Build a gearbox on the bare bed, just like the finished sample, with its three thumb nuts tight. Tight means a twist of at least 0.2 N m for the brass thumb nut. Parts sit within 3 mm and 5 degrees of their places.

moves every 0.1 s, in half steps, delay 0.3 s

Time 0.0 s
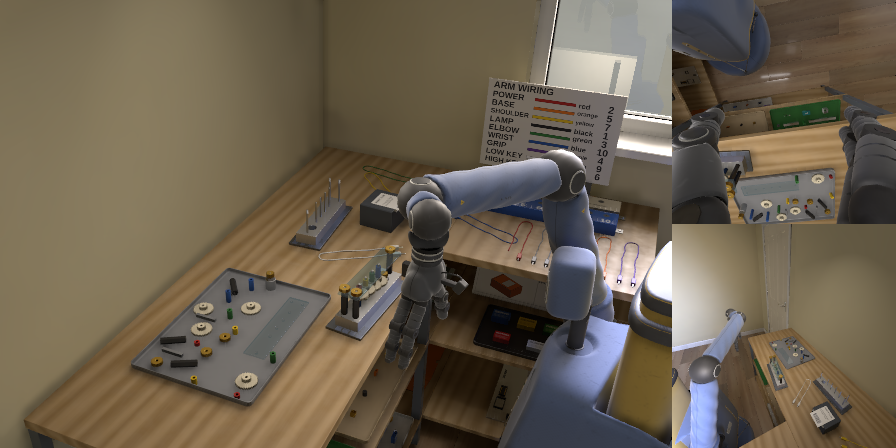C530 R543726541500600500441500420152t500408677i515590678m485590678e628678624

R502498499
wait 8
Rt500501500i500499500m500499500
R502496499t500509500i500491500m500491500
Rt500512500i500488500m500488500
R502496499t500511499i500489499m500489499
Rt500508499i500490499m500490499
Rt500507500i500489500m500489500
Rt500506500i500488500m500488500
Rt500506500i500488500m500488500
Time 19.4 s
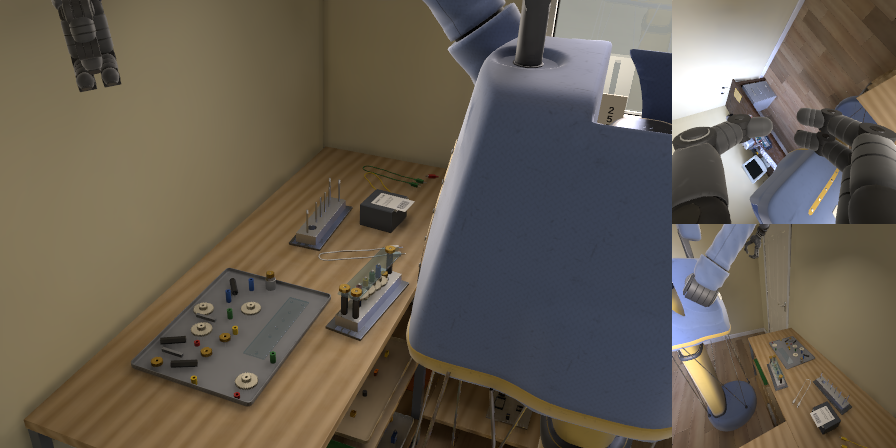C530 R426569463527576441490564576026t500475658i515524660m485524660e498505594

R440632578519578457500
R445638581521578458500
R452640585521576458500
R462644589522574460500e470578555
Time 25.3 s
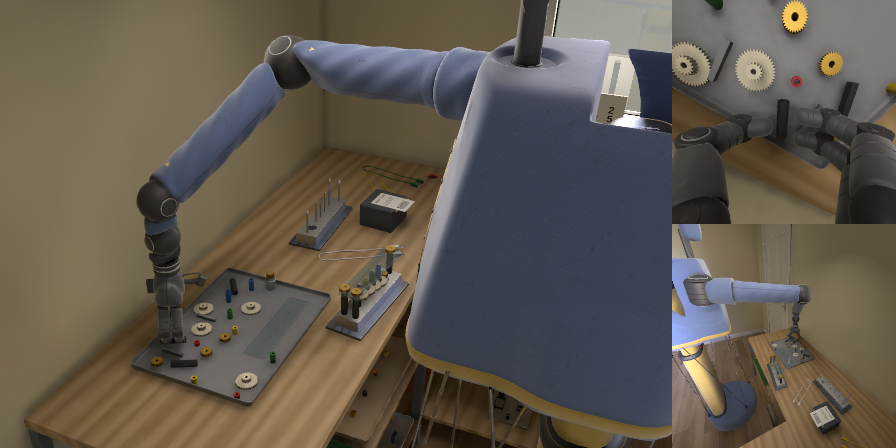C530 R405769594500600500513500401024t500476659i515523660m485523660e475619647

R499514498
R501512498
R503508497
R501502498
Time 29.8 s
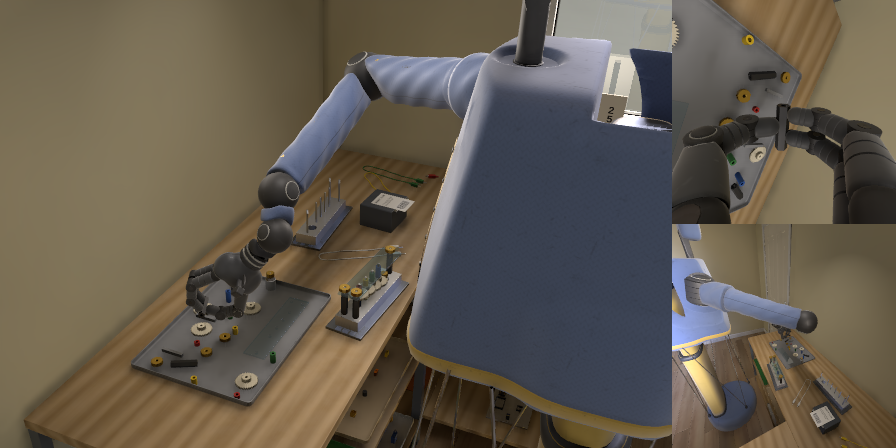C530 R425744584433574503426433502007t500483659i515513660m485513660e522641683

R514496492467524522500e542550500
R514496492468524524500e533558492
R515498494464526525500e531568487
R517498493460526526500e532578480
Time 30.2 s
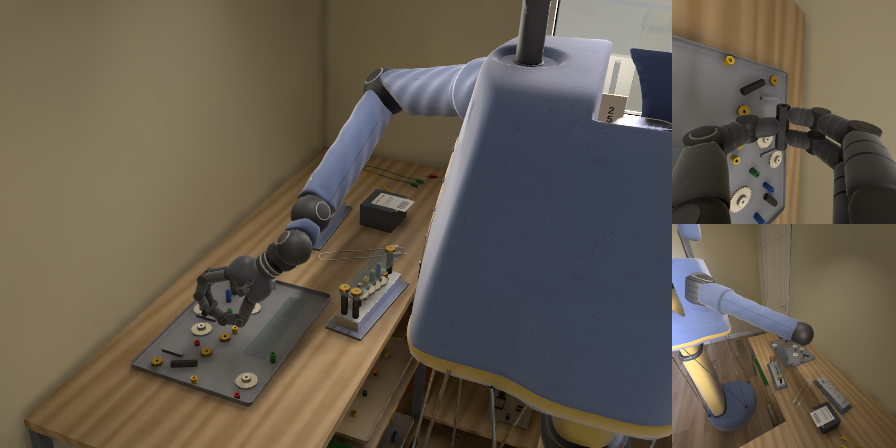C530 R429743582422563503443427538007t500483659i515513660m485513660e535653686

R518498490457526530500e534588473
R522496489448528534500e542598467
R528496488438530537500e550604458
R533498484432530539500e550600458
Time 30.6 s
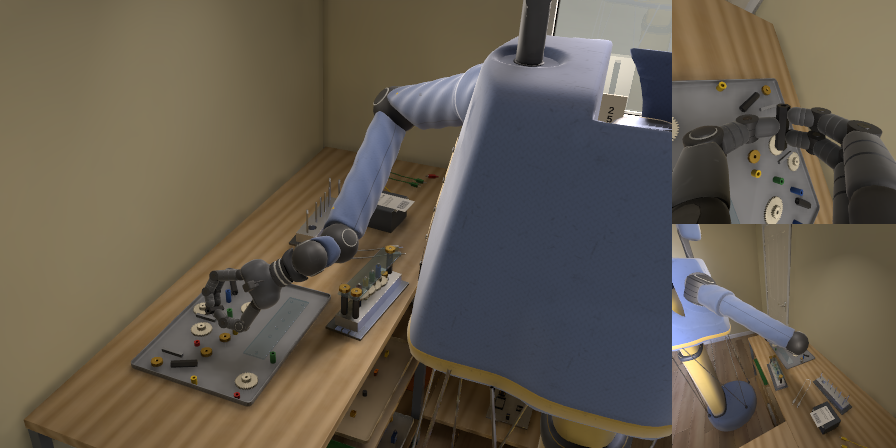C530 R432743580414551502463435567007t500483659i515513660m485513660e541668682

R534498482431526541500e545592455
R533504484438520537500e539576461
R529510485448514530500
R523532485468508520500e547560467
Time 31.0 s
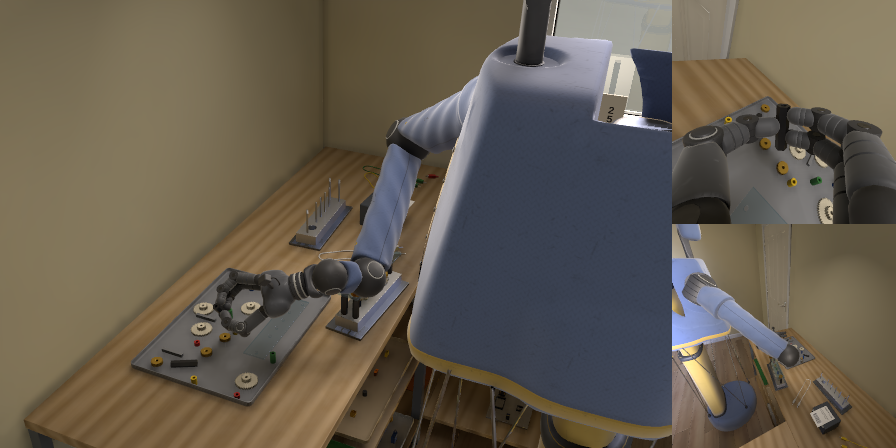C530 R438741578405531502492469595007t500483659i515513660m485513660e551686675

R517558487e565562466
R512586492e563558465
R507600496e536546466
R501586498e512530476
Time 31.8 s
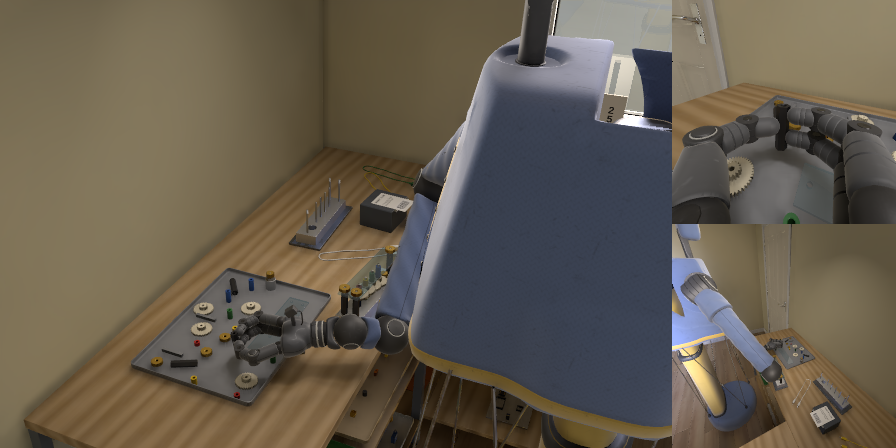C530 R444764575401514504504500600007t500483659i515513660m485513660e564707662

hold
hold
R499498498
R499500498
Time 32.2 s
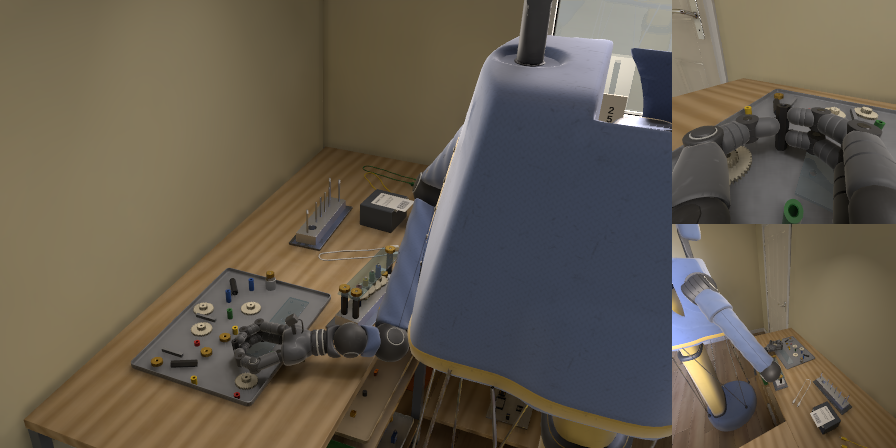C530 R444767575401514504504500600007t500483659i515513660m485513660e565707661

R501504498
R501506498
R501506498
R499504498
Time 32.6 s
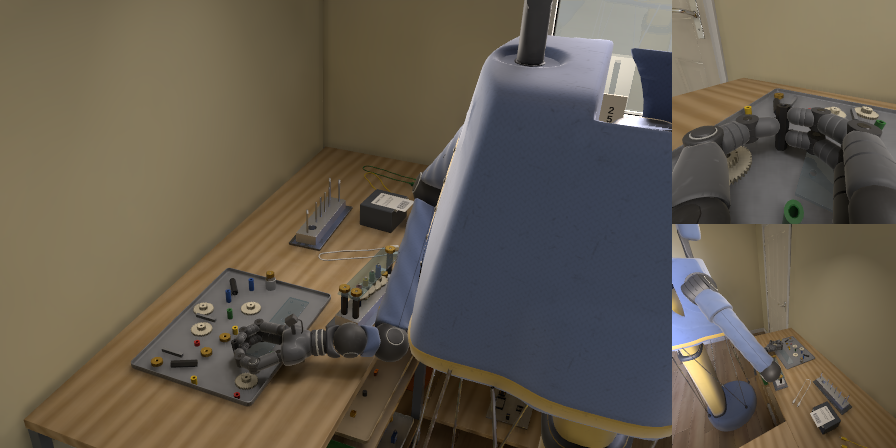C530 R444767575401514504504500600007t500483659i515513660m485513660e565707661

R501504498
R501498498
hold
hold
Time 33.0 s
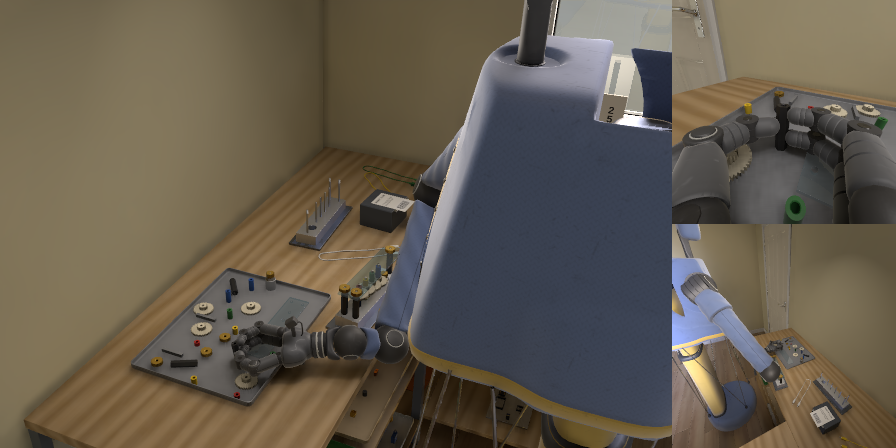C530 R444768575401514504504500600007t500483659i515513660m485513660e565708660

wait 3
Ri500495498
Rt500504498i500497499m500497499
Rt500499500i500501500m500501500
Rt500498500i500502500m500502500
Rt500497500i500503500m500503500
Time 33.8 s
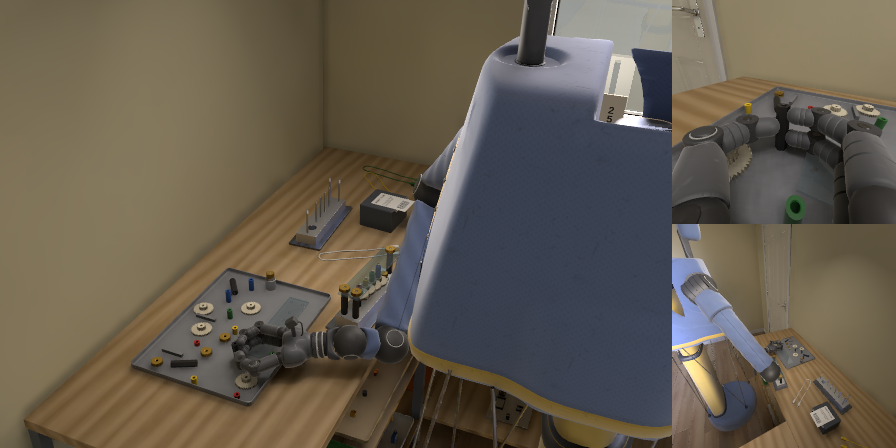C530 R444768575401514504504500600007t500483659i515513660m485513660e565708660

Rt500496500i500504500m500504500
Rt500494500i500508500m500508500
hold
hold
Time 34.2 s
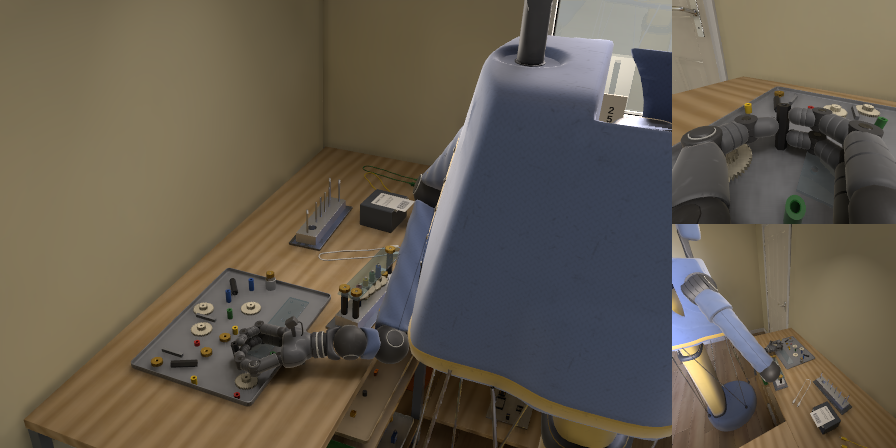C530 R444769575401514504504500600012t500481659i515515660m485515660e565708660

hold
hold
hold
Rt500501500
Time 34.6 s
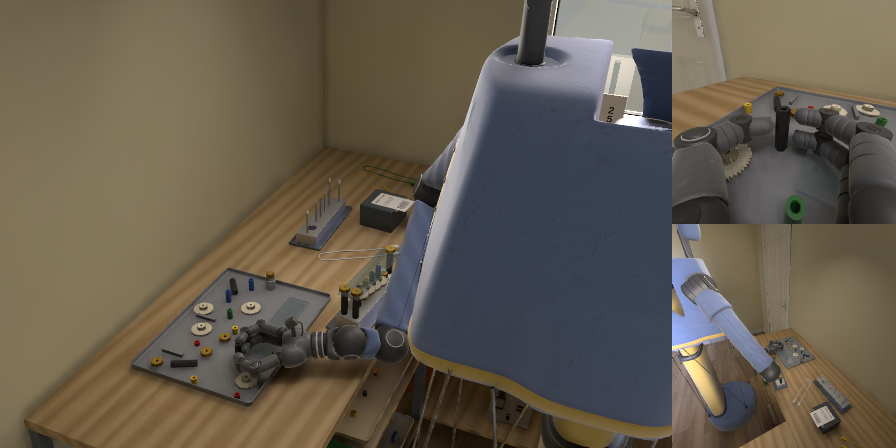C530 R444769575401514504504500600024t500476659i515522660m485522660e565708660

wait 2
R499484498
R501464498
R501436498e502476522
R501410498e501468531
R499402498e501466531
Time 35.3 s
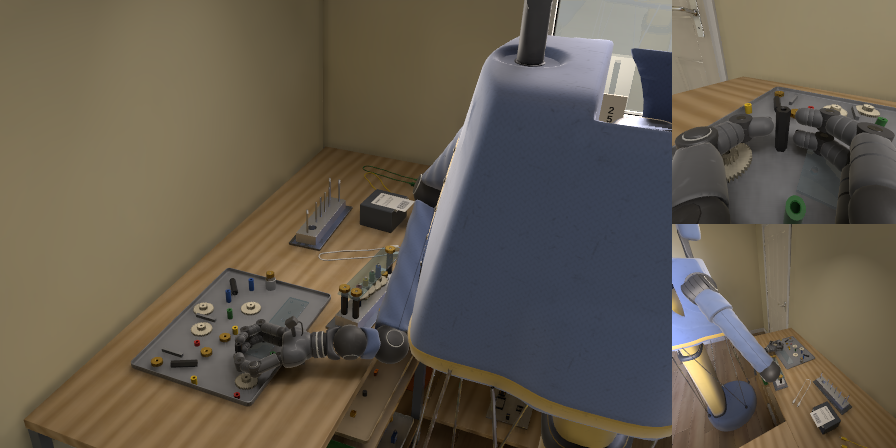C530 R444767575401514504504500600024t500476659i515522660m485522660e565707661

R501412496e502472527
R501434496504500499500e500478521
R505464496507498496500
R505486494516496489500
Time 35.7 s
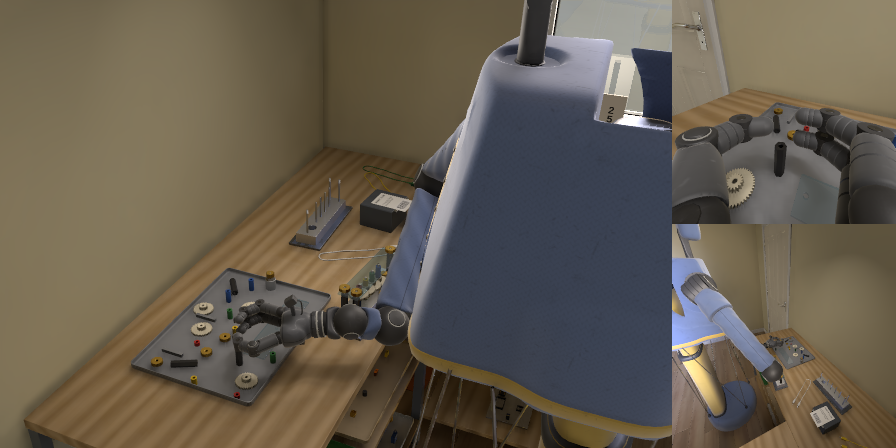C530 R444752575401515504504500600024t500476659i515522660m485522660e565702666

R505498494530494481500
R503502495543488469500e481462527
R503504495553482459500
R500504494557476454500e458430542
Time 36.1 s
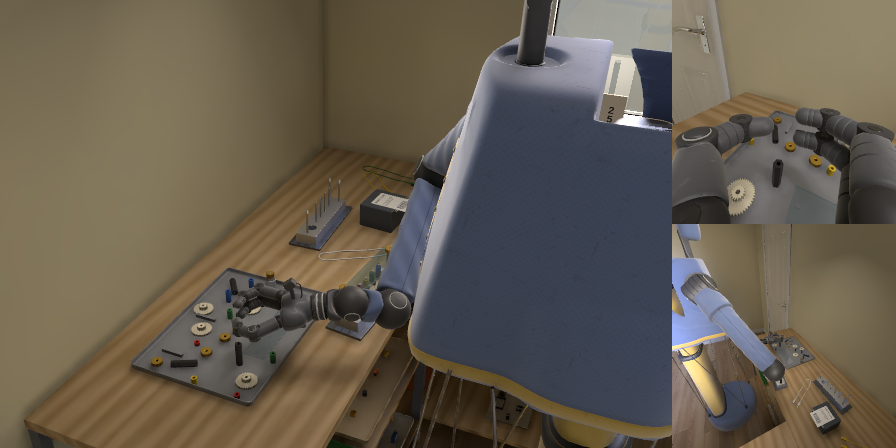C530 R444743574402520503502491600024t500476659i515522660m485522660e565698669

R500504494555472454500
R501500496546472459500
R503500497531478470500e469420543
R503498497519484480500
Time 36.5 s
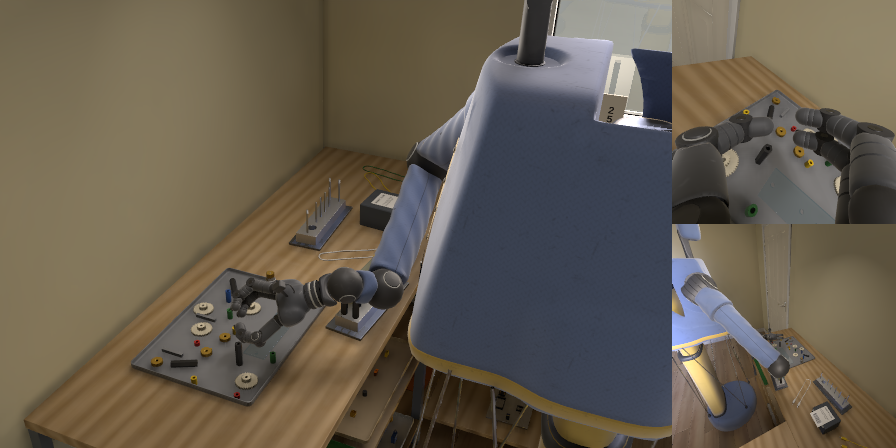C530 R445745574411546503481457588024t500476659i515522660m485522660e556687675

R503500495514488483500e480436531
R503498495514488483500e475432528
R502500493514486483500
R504500493512486486500e480450518
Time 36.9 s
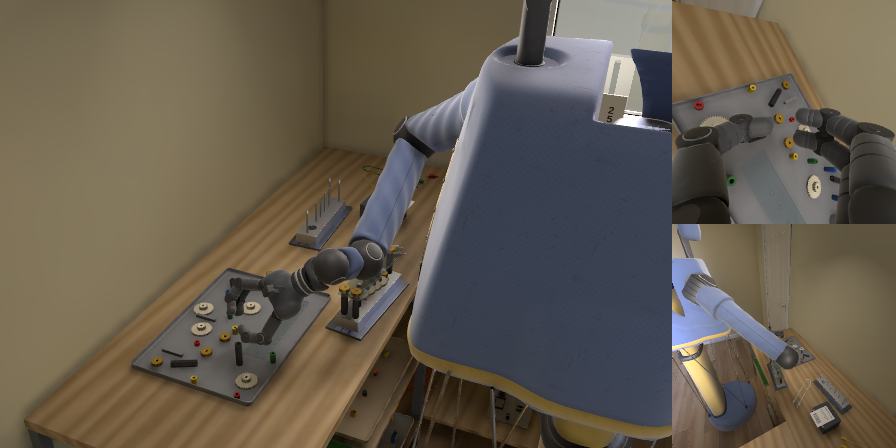C530 R445746574420560503462445574024t500476659i515523660m485523660e552678680

R505500494512486486500e472452512
R505502494512486484500e462456507
R503504497511486482500e456462500
R501504498511486482500e444462496
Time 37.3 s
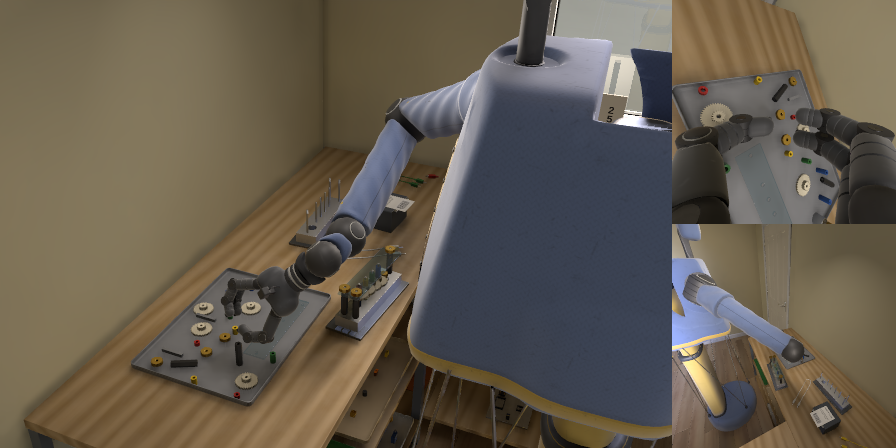C530 R445746573426568503449442563024t500476659i515523660m485523660e544665684

R502502499511486482500e436458490
R501502498512488484500e429456486
R501502498512488484500
R499504496515480479500e428456475
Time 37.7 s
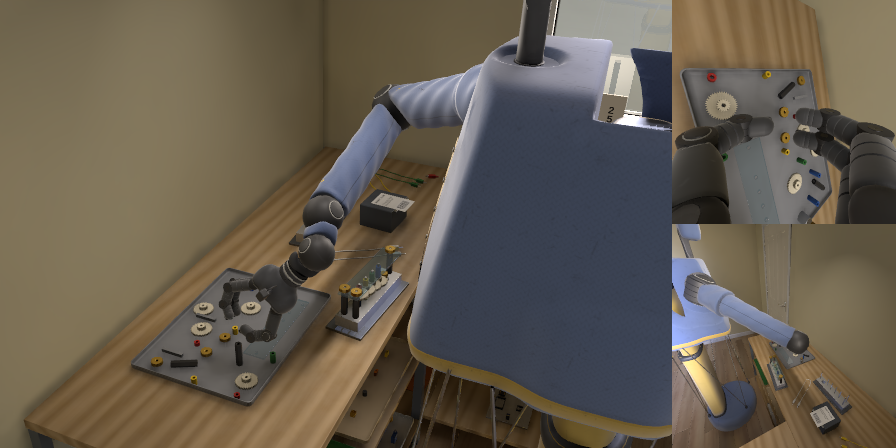C530 R445747573432574502438442553024t500476659i515523660m485523660e536659684

R499506498523466466500
R497506497531452455500
R499508496531444449500
R499508496526440448500e414438457
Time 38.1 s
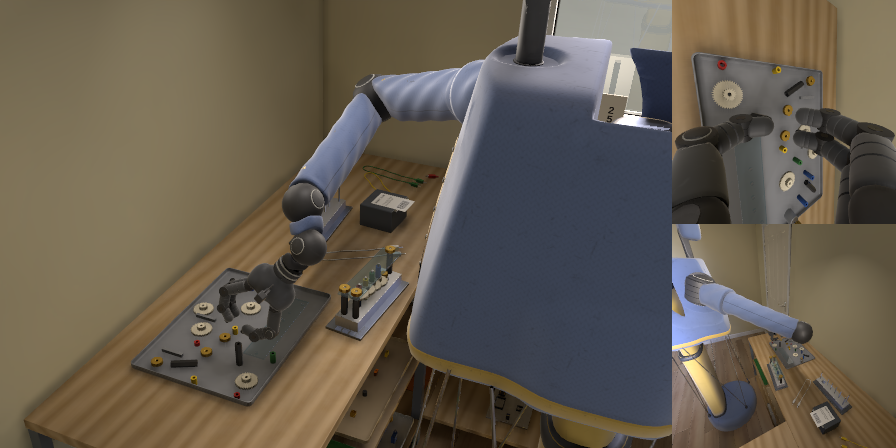C530 R445748573440580501427445540024t500476659i515523660m485523660e523652681

R501508498520438448500e424444456
R501508496514438450500e428446455
R500512494510442455500e430440454
R498518494504454465500e443458456
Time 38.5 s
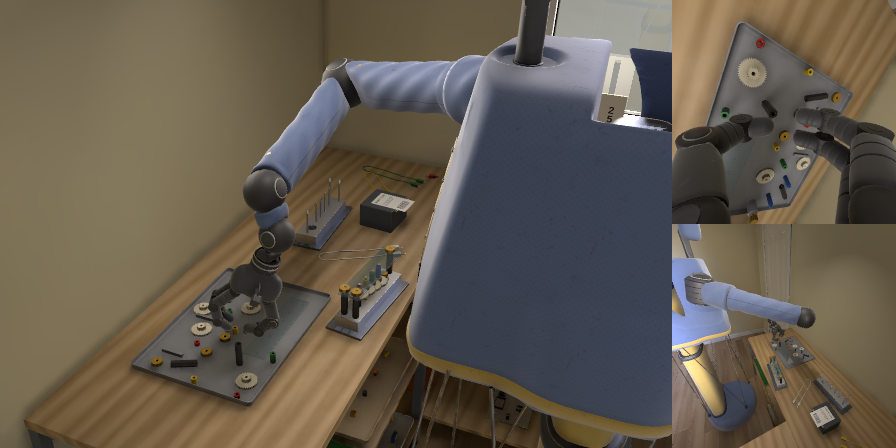C530 R445750573467594500406467496024t500476659i515523660m485523660e504639672

R499526496502476479500e469492472
R503530497e490514488
R503520497
R501506498500500500500
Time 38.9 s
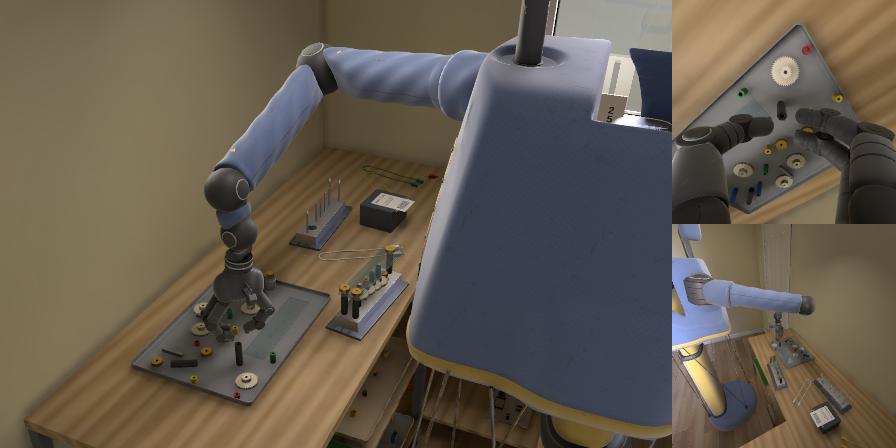C530 R446753573496600500410497456024t500476659i515523660m485523660e491628663

R501500498
hold
hold
hold
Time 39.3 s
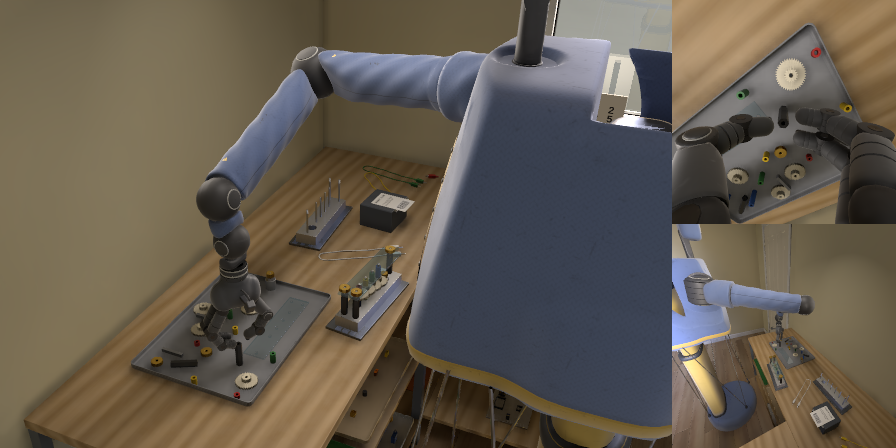C530 R446758573500600500412500453024t500476659i515523660m485523660e489630661

hold
hold
R500498500
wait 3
R502510499500506500500
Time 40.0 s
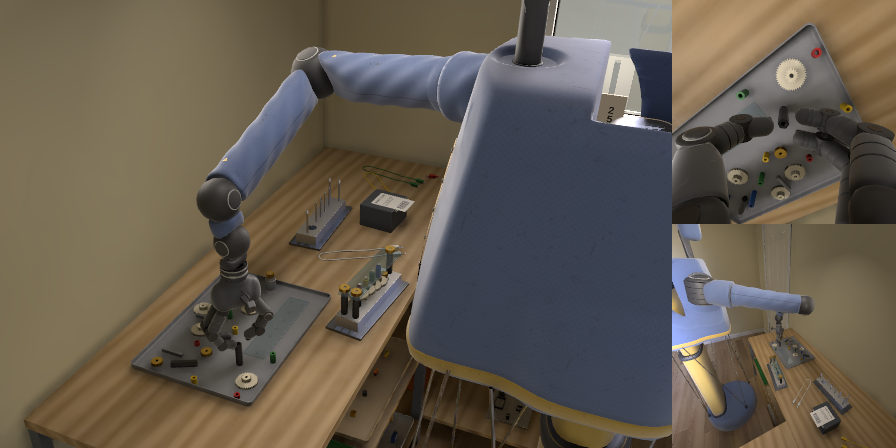C530 R446758573500600500412500453024t500476659i515523660m485523660e489630661

R501524502500510500500
R501532502500508500500
R502532499
R501532498
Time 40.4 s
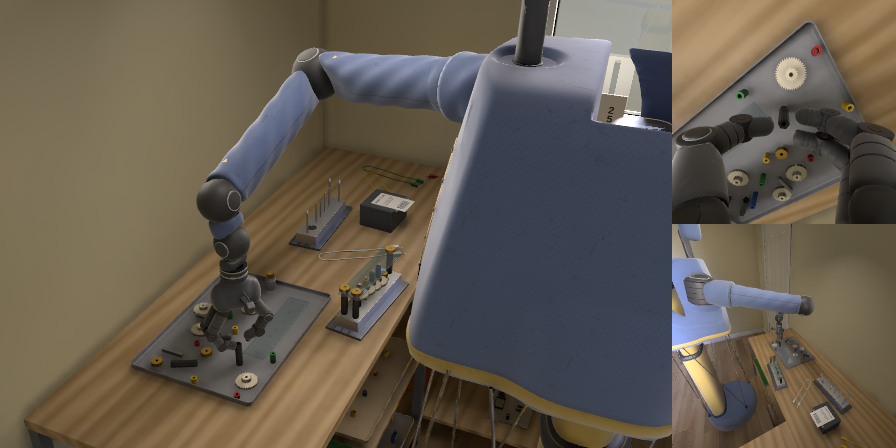C530 R446761573500600500410500457024t500476659i515523660m485523660e490632661

R499530498501500502500
R501528498
R501524498
R501514498
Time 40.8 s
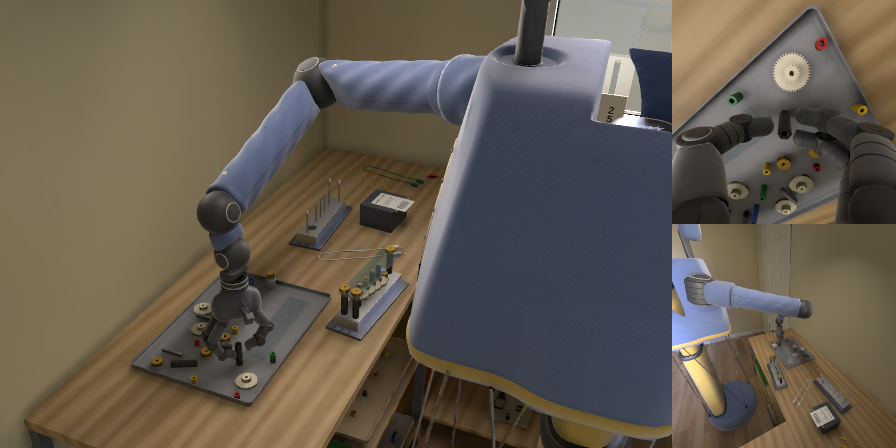C530 R446768574500600500409500458024t500476659i515523660m485523660e490637660

R501506498
Re501496502
hold
hold
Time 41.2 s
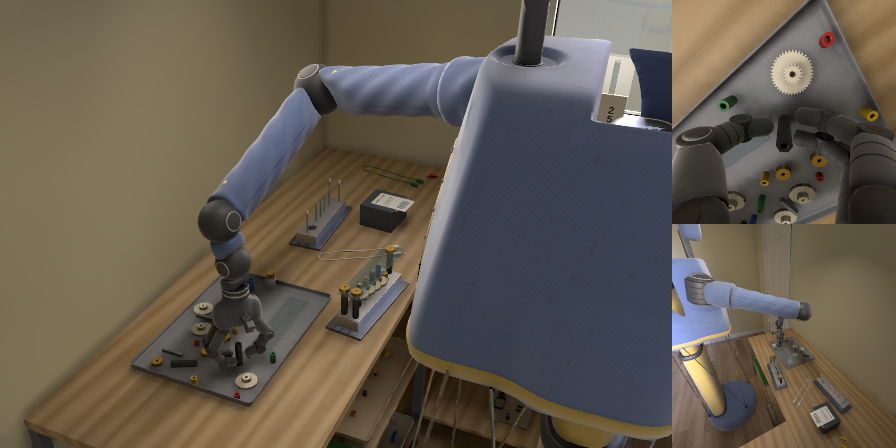C530 R446772574500600500409500458024t500476659i515523660m485523660e490640660

hold
R501496498t500505500i500495500m500495500
R503496495
Ri500495500m500495500
Rt500503500i500495500m500495500
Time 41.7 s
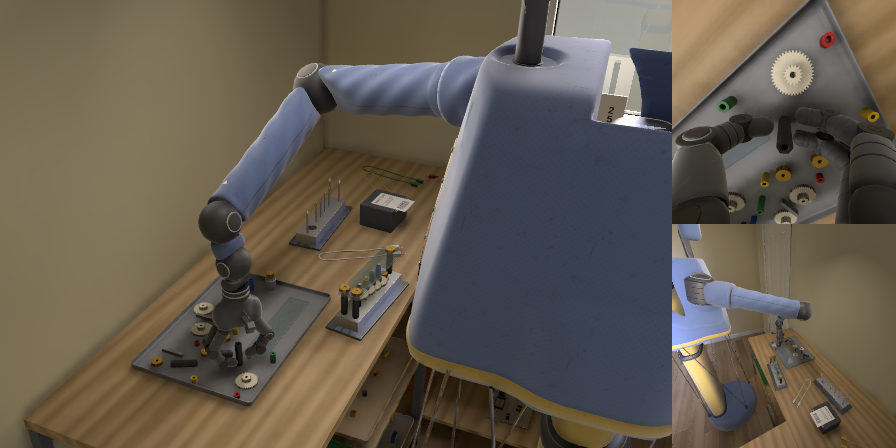C530 R446772573500600500409500458024t500476659i515523660m485523660e490639660

Rt500503500i500495500m500495500
Rt500503500i500495500m500495500
Rt500504500i500494500m500495500
Rt500499499i500495499m500500499
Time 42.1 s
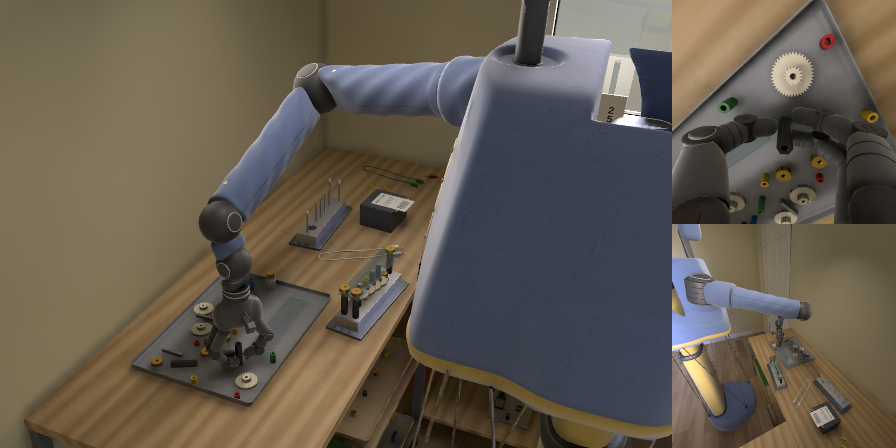C530 R446772573500600500409500458012t500482659i515516660m485516660e490639660

Ri500494500
Rt500502498i500500499m500497498
Rt500505498i500500499m500496499
Rt500506498i500499498m500494498
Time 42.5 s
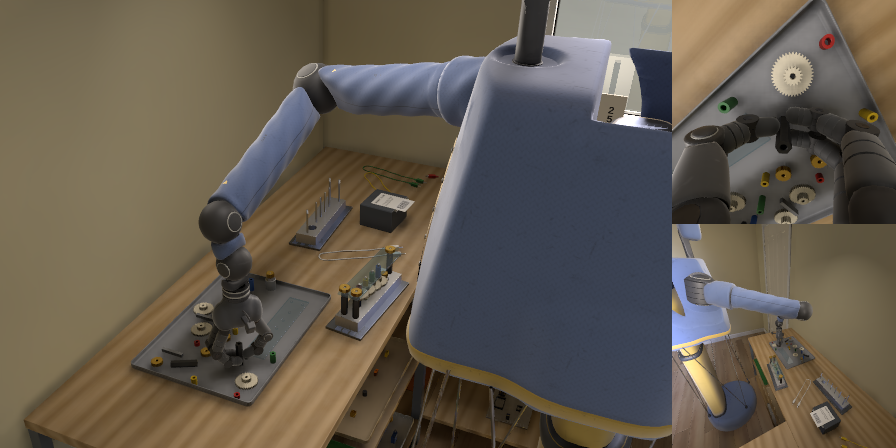C530 R446772573500600500409500458007t500483660i515511660m485514661e490639660

hold
hold
R501476498m500493497
R501450498t500505497
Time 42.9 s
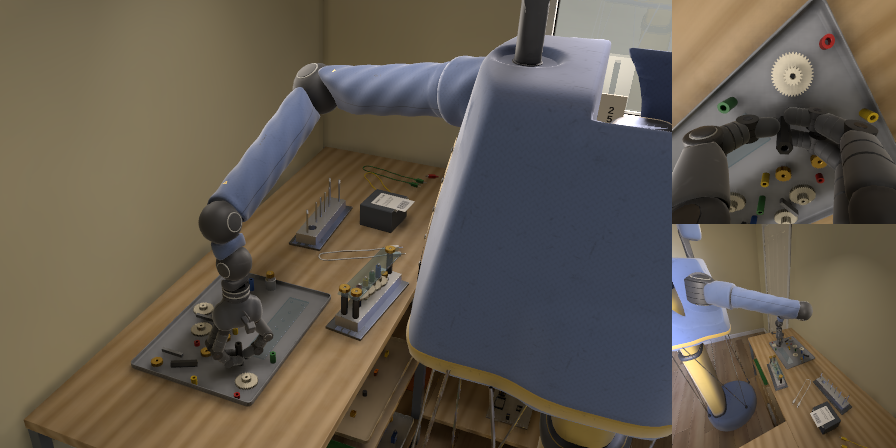C530 R446772573500600500409500458005t500484659i515509659m485515661e490639660

R501426502i500499500
R505414509e508448521
R511416536e525440536
R520428567501504498500e552448557
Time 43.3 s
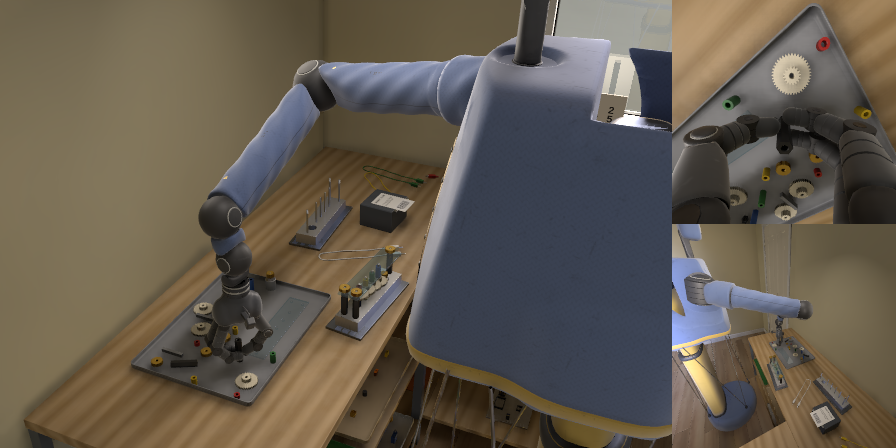C530 R446767573500600500409500458005t500484659i515508658m485515661e490637661

R526448603499512498500e583458576
R533464626499518498500e601468581
R536478635500522500500e614476581
R536482635500524500500e618484574
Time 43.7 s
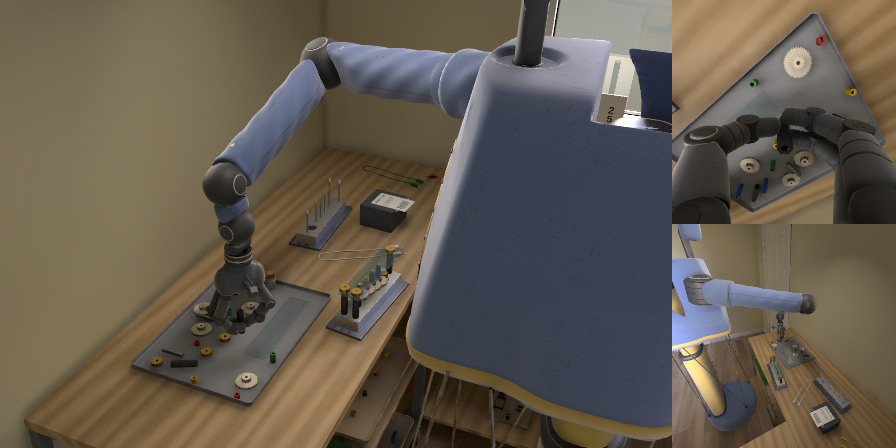C530 R449749583500600500409500460004t500484659i515507658m485515661e501623673

R535486633502526499500e615482566
R535488633502528499500e615486558
R536488635502528499500e612490548
R536488635500530500500e613490542
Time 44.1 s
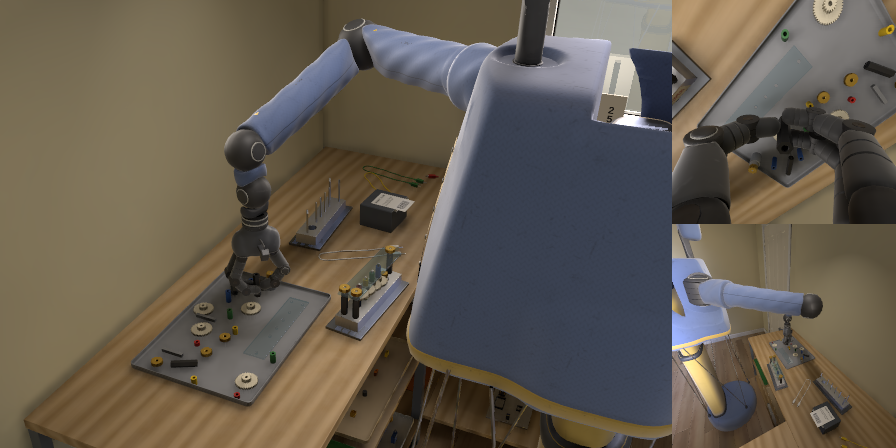C530 R456745612500600500403499475004t500484659i515507658m485515661e525618688

R534488636500532500500e606488535
R536490635502532499500e598488529
R536488635502532499500e592492523
R536486635502534499500e587492518
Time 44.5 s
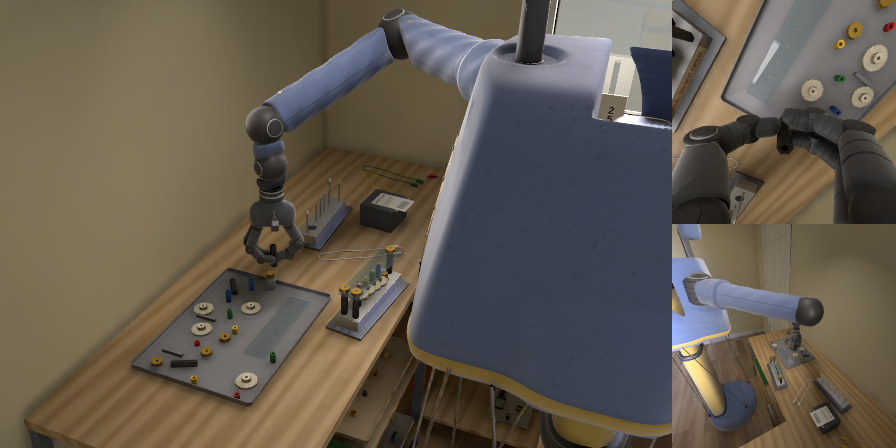C530 R463743638500600500400500493004t500484659i515507658m485515661e543616696

R536486635502534499500e581496513
R536488635502534499500e572500510
R536486635502532499500e561494507
R536488635502532499500e556498504
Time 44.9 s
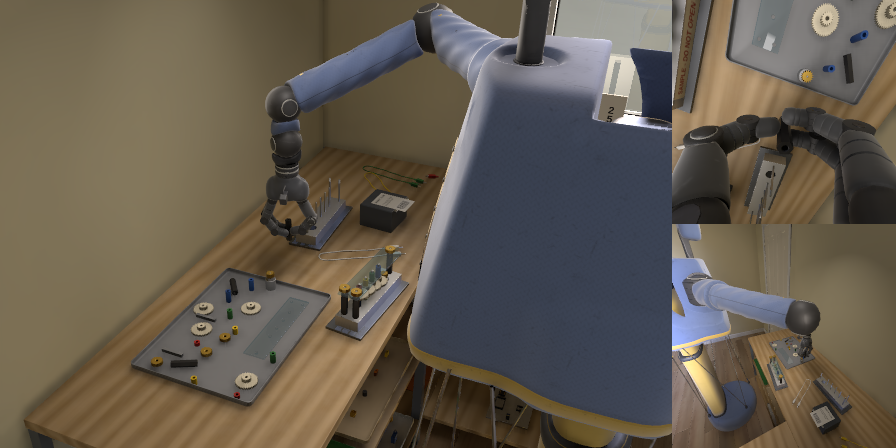C530 R471741670500600500402500521004t500484659i515507658m485515661e568614702

R534486636502532501500e545496503
R536488635502530501500e538498501
R536486635502528499500e525496499
R538490635502528499500e513502500
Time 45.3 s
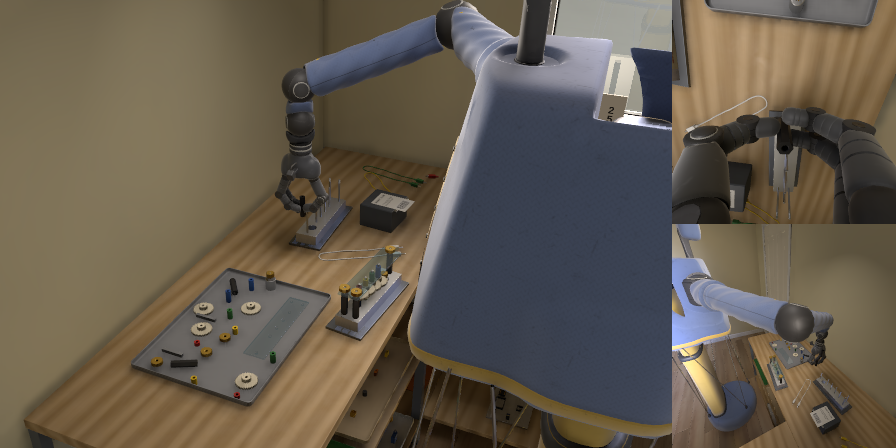C530 R479739700500600500410500543004t500484659i515507658m485515661e580612703

R535488633502526501500
R535486633502522501500
R533488626502518499500
R529494610502516499500e466504500
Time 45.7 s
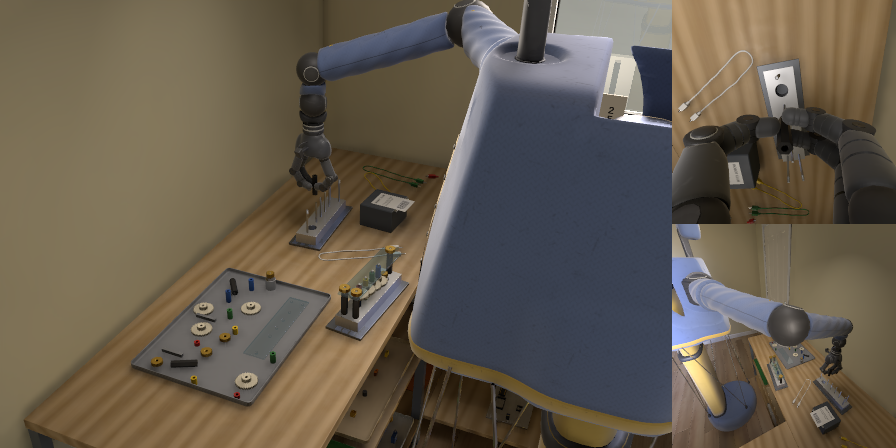C530 R485738725500600499419501559004t500484659i515507658m485515661e584612703

R521502579
R513504550
R508504521504500499500
R503500503
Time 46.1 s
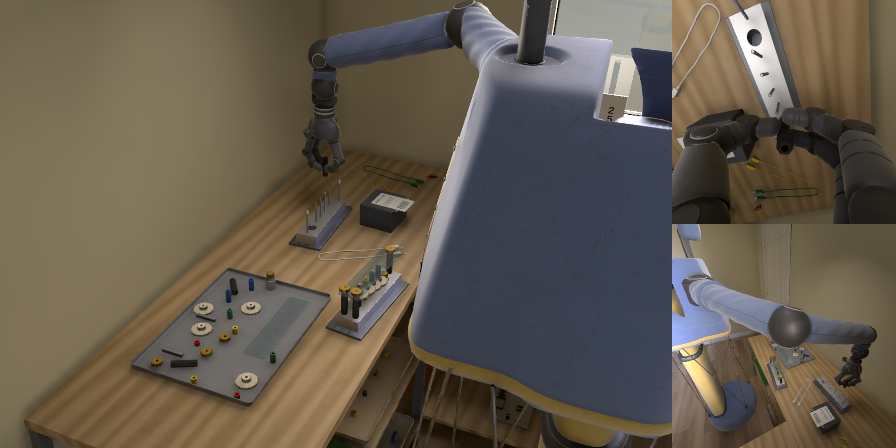C530 R493737755500600499429501571004t500484659i515507658m485515661e581612703

hold
hold
hold
hold
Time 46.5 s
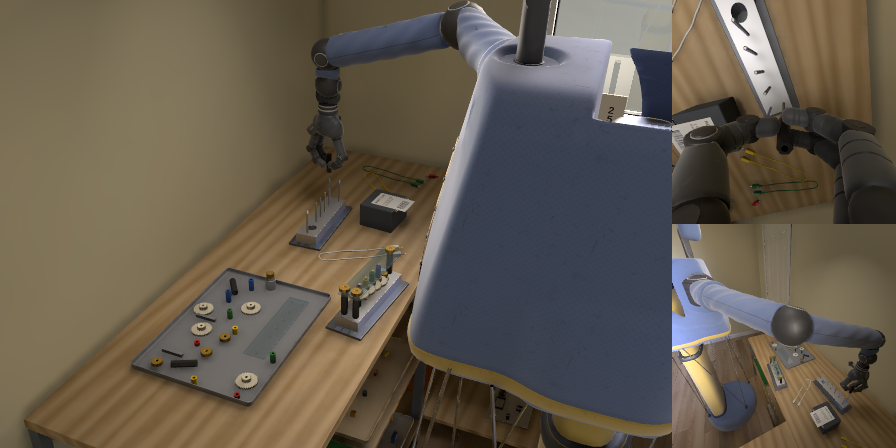C530 R494738759500600500430500571004t500484659i515507658m485515661e580613703

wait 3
R501494496t500504498m500492496
hold
R501494496
hold
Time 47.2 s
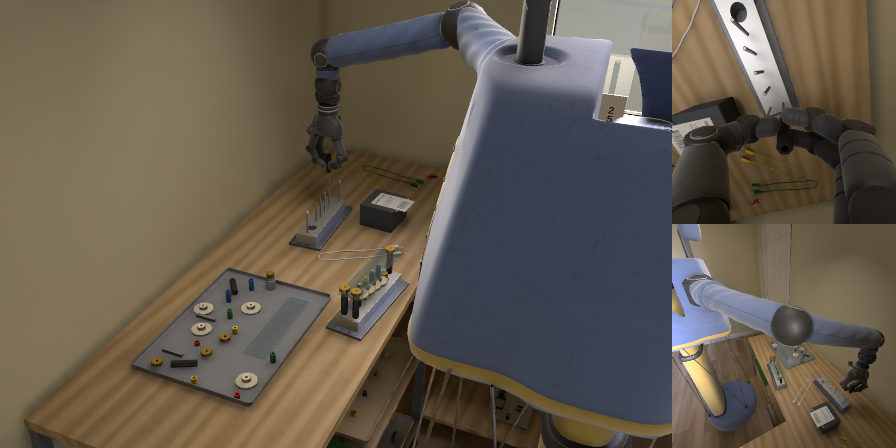C530 R494738759500600500430500571004t500484659i515507658m485515661e580613703

hold
R501504498
R504510499502500499500
R504514499504500499500
R503512497
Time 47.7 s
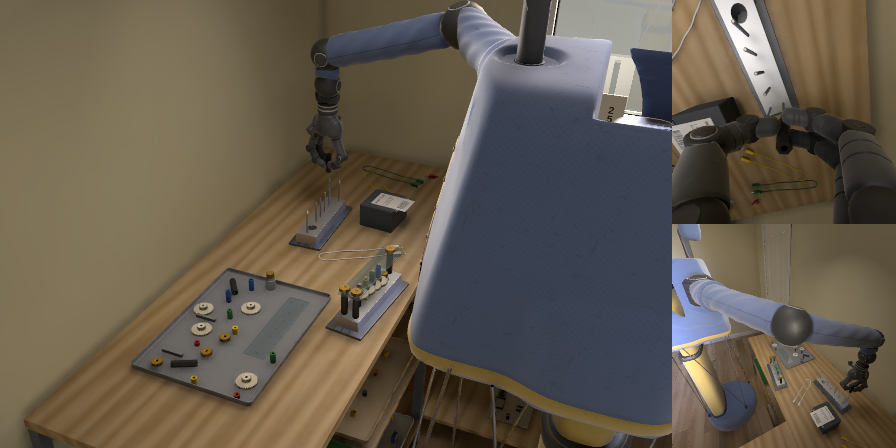C530 R494738759500600500430500571004t500484659i515507658m485515661e580613703

R503512497502500499500
R504510499502500499500
R503510497
R501512498
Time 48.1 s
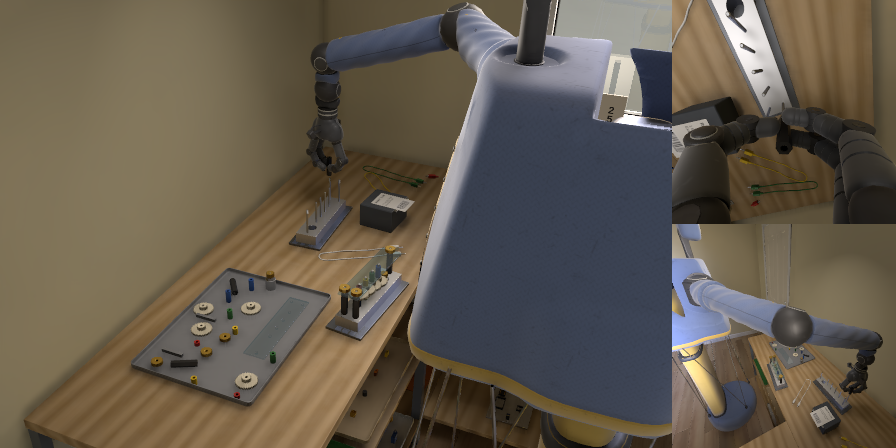C530 R495742759501600502430499571004t500484659i515507658m485515661e580614703

R501522498
R501534498
R503544495
R501548498
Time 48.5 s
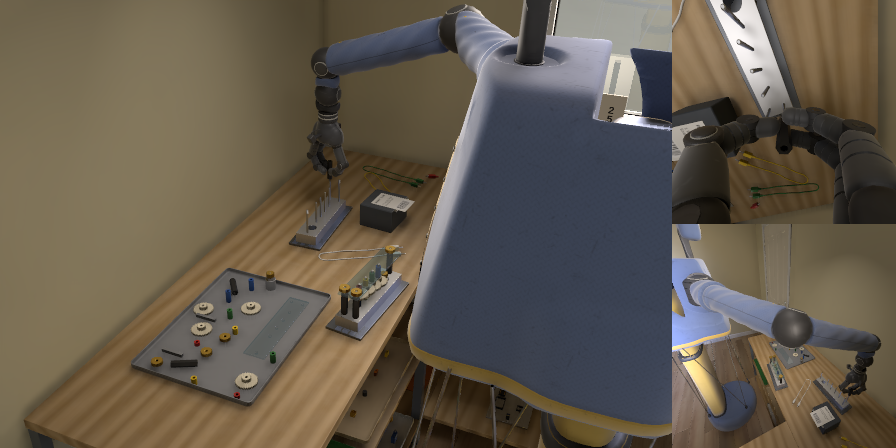C530 R495744760501600502430499571004t500484659i515507658m485515661e579615703

R501548498e469522495
R501546496
R501532496
R503522495
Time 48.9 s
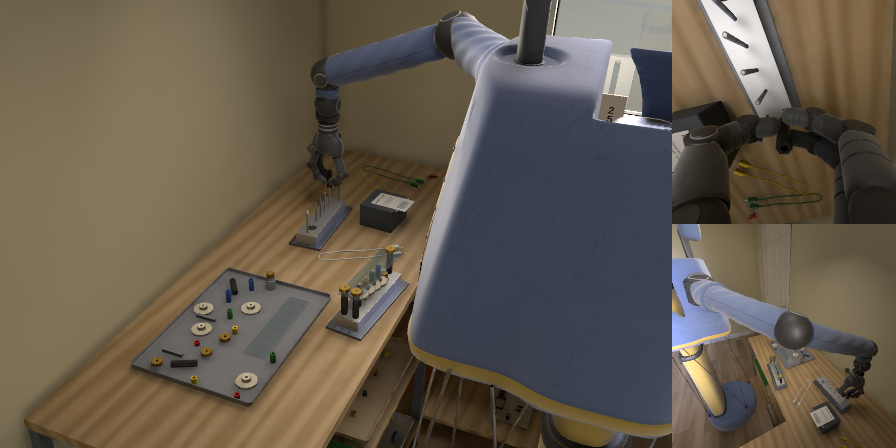C530 R495755760501600502430499571004t500484659i515507658m485515661e575620702

R501508498
R501502498
hold
hold
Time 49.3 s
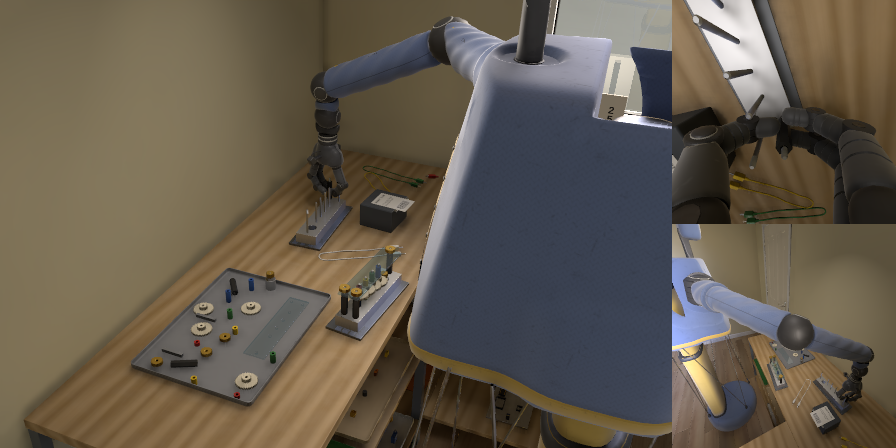C530 R495762760501600502430499571004t500484659i515507658m485515661e573622702

hold
Rt500502499m500496498
Rt500501500m500499500
Rt500498500i500502500m500502500
Rt500497500i500503500m500503500
Rt500495500i500505500m500504500
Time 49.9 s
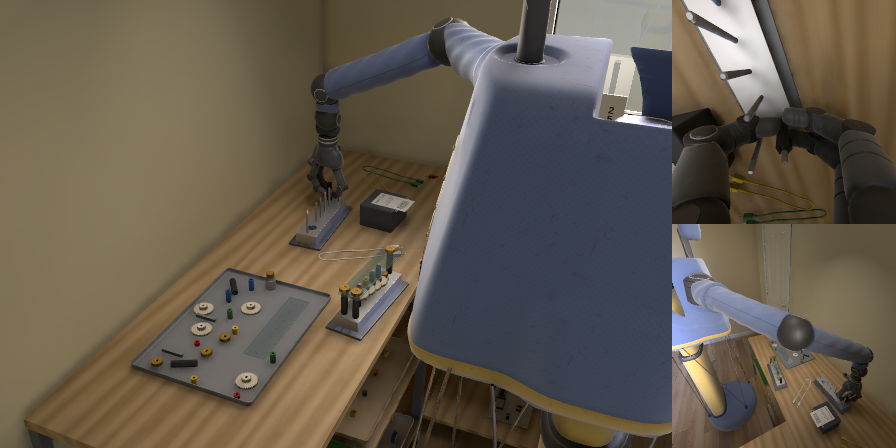C530 R495763760501600502430499571004t500484659i515507658m485515661e573623702

Rt500493500i500512501m500508500
Ri500512501m500506499
Ri500510501
Ri500505501
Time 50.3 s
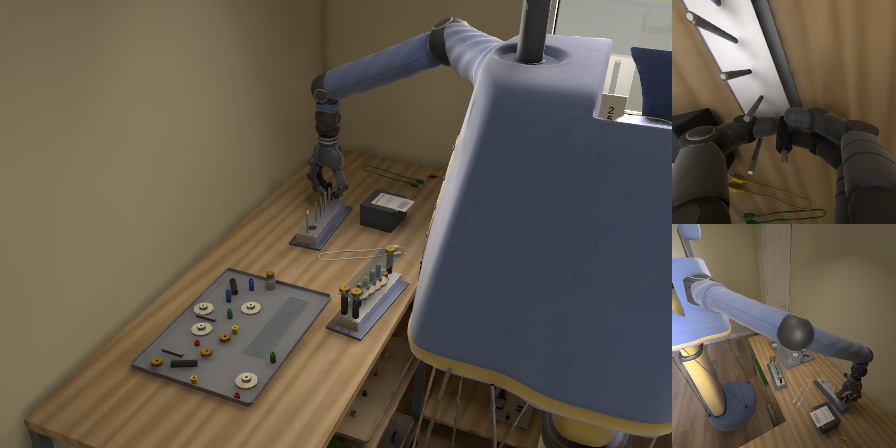C530 R495763760501600502430499571012t500480659i515510658m485518661e573623702

hold
hold
hold
Ri500501500
Rt500501499
